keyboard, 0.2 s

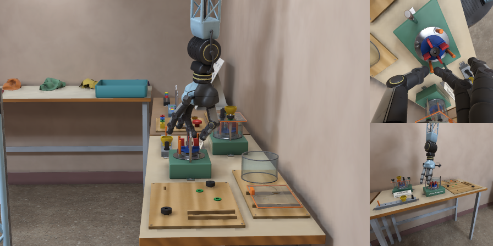R 47 373 1668, -5 99 15, -83 -12 55, 9, tips 0 -17 175, 30 95 176, 0 15 178, -30 98 176. Camera 484, 0 20 98, 100 0 0

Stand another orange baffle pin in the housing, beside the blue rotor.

> z4 index 0 9 -4 middle 0 1 0 ring 0 8 -4
